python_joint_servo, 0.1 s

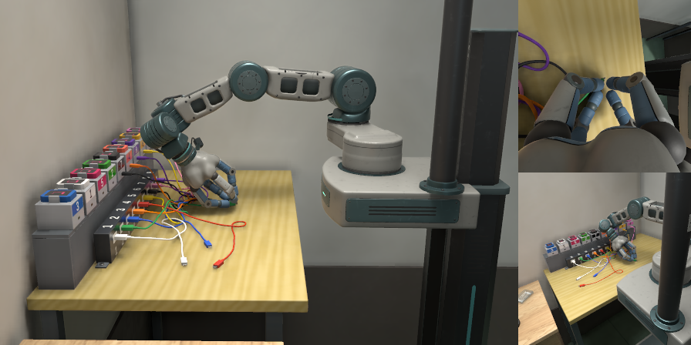R joints 76 -86 77 48 -66 104 -51, 411 -99 30, -59 -32 -74, -60 79 13, 13, tips 0 -14 156, 18 0 157, 0 17 157, -18 0 157. Torso joints 595. Base. Camera 267 1257 479, 5 -96 -27, -100 -5 0
arm.servo_j([1.329, -1.492, 1.338, 0.839, -1.146, 1.815, -0.885])
arm.gripper.move(0.013)
arm.move_thumb(0.000, -0.014, 0.156)
arm.move_index(0.018, 0.000, 0.157)
arm.move_middle(0.000, 0.017, 0.157)
arm.move_ring(-0.018, 0.000, 0.157)
torso.move(0.595)
base.move(0.000, 0.000, 0.000)

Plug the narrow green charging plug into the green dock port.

arm.servo_j([1.334, -1.485, 1.350, 0.824, -1.155, 1.820, -0.889])
arm.gripper.move(0.018)
arm.move_thumb(0.000, -0.019, 0.158)
base.move(0.000, 0.000, 0.001)
